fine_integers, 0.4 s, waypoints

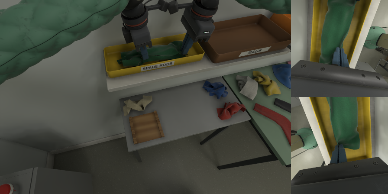R 782 -3 416, 4 15 -99, 100 2 4, 2. L 786 143 420, 4 -16 -99, -100 -3 -4, 2. Base. Camera 417 211 748, 52 -9 -85, -21 -98 -3
78199,-297,41633,-21402,-21806,-2051,160,78559,14273,42043,21797,-21296,2176,208,0,0,0

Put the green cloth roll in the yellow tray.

77615,-298,42253,-21404,-21809,-2052,270,77811,14382,42604,21801,-21294,2174,354,-7,0,0
